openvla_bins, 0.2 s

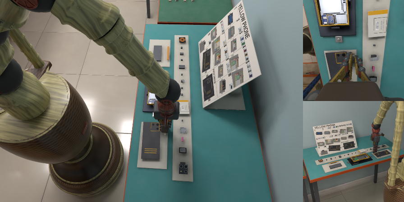R 60 109 866, 4 50 87, 100 4 -6, 7. Base. Camera 835, -3 -50 -86

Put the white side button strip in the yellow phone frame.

128 128 127 128 128 128 1 128 128 128
